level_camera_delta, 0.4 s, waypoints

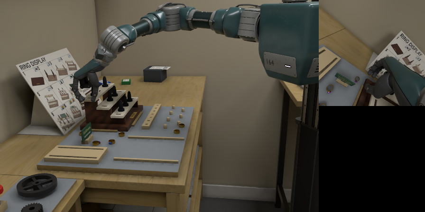R -258 322 1126, -2 100 3, -99 -2 16, 25, tips 15 27 124, 24 67 125, 6 67 125, -10 40 66, -22 40 60. Base. Camera 478, -1 30 95, 100 4 0

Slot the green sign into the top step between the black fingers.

R498571450498499500501t500500500i500500500m500500500r500500500l500500500 B500500500
